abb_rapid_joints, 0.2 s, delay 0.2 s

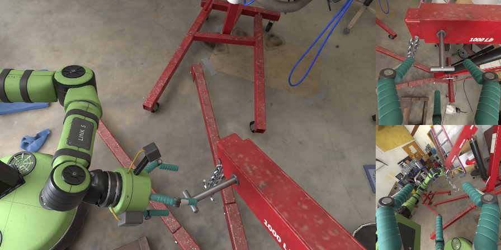R joints 55 34 0 111 -72 78 -9, 449 -118 1170, 22 97 -7, 97 -23 -9, 102. L joints 74 61 -58 97 26 -99 -45, 582 500 981, 48 69 -55, 67 12 74, 102. Torso joints 594. Camera 668 400 1550, -32 34 -88, 65 76 7
T_ROB_R: MoveAbsJ [54.8,34.1,-0.5,110.9,-71.6,78.3,-9.3], vmax, fine, tool0;
T_ROB_R: g_MoveTo 101.9;
T_ROB_L: MoveAbsJ [73.7,60.7,-57.6,97.2,26.2,-98.9,-45.2], vmax, fine, tool0;
T_ROB_L: g_MoveTo 101.6;
Set_torso [593.9];

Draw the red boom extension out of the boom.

T_ROB_R: g_MoveTo 102.0;
T_ROB_L: MoveAbsJ [63.6,75.7,-63.2,116.7,12.9,-94.1,-39.7], vmax, fine, tool0;
